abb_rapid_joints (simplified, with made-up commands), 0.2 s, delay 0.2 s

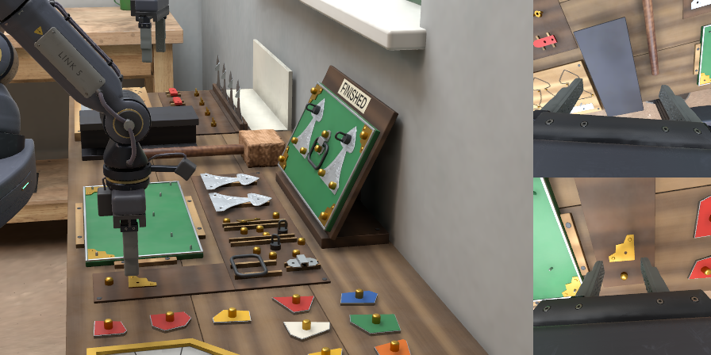R joints 0 38 -2 105 -30 40 6, 456 -216 39, 0 0 -100, 29 -96 0, 52. L joints 17 2 -15 100 -18 68 -27, 330 450 229, 0 0 -100, 0 -100 0, 110. Torso joints 506. Base. Camera 809 -1399 590, -12 94 -32, 99 13 1
T_ROB_R: MoveAbsJ [-0.1,38.3,-2.1,105.2,-30.2,40.1,5.8], v10, fine, tool0;
T_ROB_R: g_MoveTo 52.2;
T_ROB_L: MoveAbsJ [16.6,1.7,-15.3,100.3,-17.8,68.1,-26.7], v10, fine, tool0;
T_ROB_L: g_MoveTo 110.0;
Set_torso [505.5];
Set_base [0.0,0.0,0.0];

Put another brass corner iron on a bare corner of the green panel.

T_ROB_R: MoveAbsJ [0.1,42.0,-3.4,105.2,-31.4,36.1,6.9], v80, fine, tool0;
